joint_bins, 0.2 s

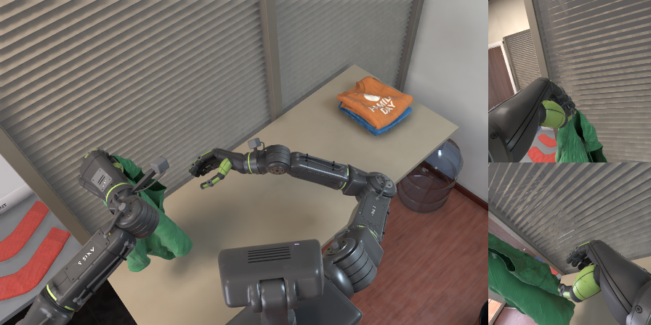R joints 41 57 -28 121 74 -39 83, 498 -128 302, 12 96 -27, 99 -13 0, 45, tips 15 18 124, 21 77 125, 4 78 125, -13 78 122, -27 80 109. L joints 126 32 -79 109 50 -87 103, 513 55 537, 70 -30 -64, -71 -36 -60, 0, tips 17 -47 122, 18 -59 126, 4 -53 124, -13 -50 122, -28 -52 109. Torso joints 479. Base. Camera -203 141 1290, 52 -31 -79, -63 -77 -12

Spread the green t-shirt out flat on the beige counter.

130 118 126 128 106 125 144 118 128 125 128 128 128 128 128 127 128 128 128 128 128 126 128 131 117 123 117 125 111 134 0 128 128 128 128 128 128 128 128 128 128 128 128 128 128 128 128 128 128 128
